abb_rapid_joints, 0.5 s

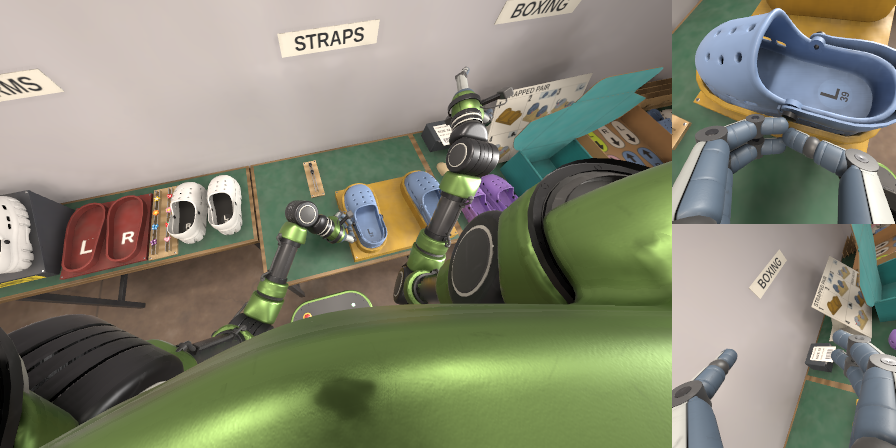R joints 32 0 139 25 -42 112, 524 -501 1220, 66 -70 -26, -69 -43 -58, 105, tips 0 -62 145, 12 60 147, -12 60 147. L joints -35 -2 107 47 -97 46, 384 -141 880, 31 -57 -76, -94 -31 -15, 0, tips 0 7 129, 12 -5 130, -12 -4 130. Torso joints 638. Base. Camera 90 -16 1620, 39 -10 -92, -25 -97 0
T_ROB_R: MoveAbsJ [31.9,-0.1,139.2,25.2,-41.7,112.0], vmax, fine, tool0;
T_ROB_R: g_MoveTo 105.0;
T_ROB_R: Set_thumb [0.0,-61.7,145.1];
T_ROB_R: Set_index [11.5,60.4,146.5];
T_ROB_R: Set_middle [-11.5,60.5,146.7];
T_ROB_L: MoveAbsJ [-35.3,-1.6,107.5,47.5,-96.8,45.8], vmax, fine, tool0;
T_ROB_L: g_MoveTo 0.0;
T_ROB_L: Set_thumb [0.0,7.2,129.4];
T_ROB_L: Set_index [11.5,-4.8,130.1];
T_ROB_L: Set_middle [-11.5,-4.5,130.3];
Set_torso [637.9];
Set_base [0.0,0.0,0.0];

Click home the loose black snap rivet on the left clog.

T_ROB_R: MoveAbsJ [32.2,-0.1,139.1,25.6,-41.7,111.8], vmax, fine, tool0;
T_ROB_R: g_MoveTo 105.2;
T_ROB_R: Set_thumb [0.0,-61.1,145.1];
T_ROB_R: Set_index [11.5,60.3,146.5];
T_ROB_R: Set_middle [-11.5,60.8,146.6];
T_ROB_L: MoveAbsJ [-37.8,-0.2,103.7,46.8,-93.3,45.9], vmax, fine, tool0;
T_ROB_L: Set_thumb [0.0,-3.0,121.4];
T_ROB_L: Set_index [11.5,5.0,125.1];
T_ROB_L: Set_middle [-11.5,4.6,124.5];
Set_base [0.0,0.3,0.0];
